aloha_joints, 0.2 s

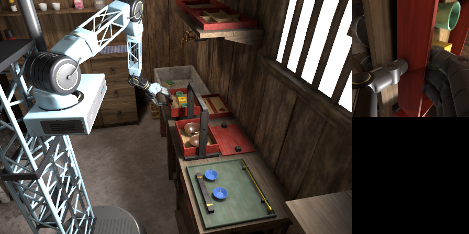R joints -60 69 13 99 71 -50 -22, 458 616 88, 70 10 -71, 70 10 70, 8, tips 0 -17 174, 30 15 178, 0 15 178, -30 15 178. Torso joints 740. Base. Camera 449 -827 937, 4 83 -56, 100 -5 -1
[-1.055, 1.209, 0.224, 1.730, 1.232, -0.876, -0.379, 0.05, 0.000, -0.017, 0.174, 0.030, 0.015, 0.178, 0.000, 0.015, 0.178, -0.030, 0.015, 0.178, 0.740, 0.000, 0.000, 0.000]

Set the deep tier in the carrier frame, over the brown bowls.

[-1.077, 1.202, 0.226, 1.753, 1.230, -0.913, -0.349, 0.00, 0.000, 0.000, 0.167, 0.030, 0.004, 0.174, 0.000, 0.003, 0.173, -0.030, 0.004, 0.174, 0.740, 0.000, 0.000, 0.000]
